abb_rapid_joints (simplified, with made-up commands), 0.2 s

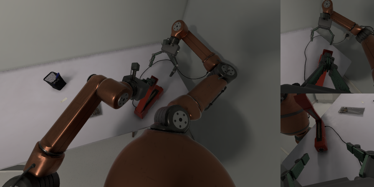R joints -55 55 69 84 -55 113 -107, 150 -619 131, 26 64 -72, 93 -37 0, 138. L joints 111 -4 -56 87 -86 52 -5, 186 -438 250, -37 -72 -59, -89 46 0, 0. Torso joints 203. Camera 166 -68 733, 11 -51 -85, -98 -20 0
T_ROB_R: MoveAbsJ [-55.3,55.2,69.4,84.2,-54.9,112.8,-107.5], v10, fine, tool0;
T_ROB_R: g_MoveTo 138.0;
T_ROB_L: MoveAbsJ [110.6,-4.3,-56.2,86.5,-86.1,51.6,-5.2], v10, fine, tool0;
T_ROB_L: g_MoveTo 0.0;
Set_torso [203.4];

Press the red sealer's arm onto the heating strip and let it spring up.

T_ROB_R: MoveAbsJ [-55.3,55.2,69.4,84.1,-54.9,112.8,-107.5], v10, fine, tool0;
T_ROB_L: MoveAbsJ [110.3,-9.8,-59.6,81.7,-88.9,48.0,-5.3], v200, fine, tool0;
T_ROB_L: g_MoveTo 0.1;
